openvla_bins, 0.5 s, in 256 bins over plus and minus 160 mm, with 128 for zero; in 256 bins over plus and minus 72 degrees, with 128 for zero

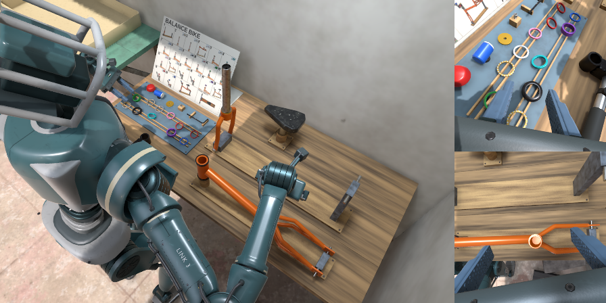R 154 101 904, 19 22 96, 89 38 -26, 110. L -430 -246 1398, 67 58 47, -29 78 -55, 46. Base. Camera 1106, 0 -57 -82

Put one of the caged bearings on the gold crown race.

128 128 128 128 128 128 255 108 137 158 128 129 129 108 128 128 128
